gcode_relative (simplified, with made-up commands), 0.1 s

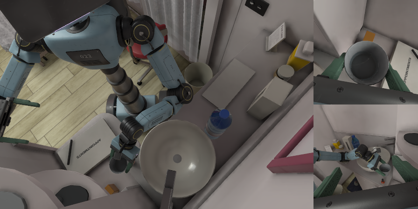R 406 -112 549, 12 94 -30, 99 -13 1, 110. L 522 100 246, 57 -41 -71, -59 -81 0, 77. Camera 574 364 1134, -33 -11 -94, 2 99 -12

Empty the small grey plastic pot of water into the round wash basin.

T2 G91 G1 X-5.3 Y16.0 Z2.9 A0.0 B-0.1 C-0.3 S73.6
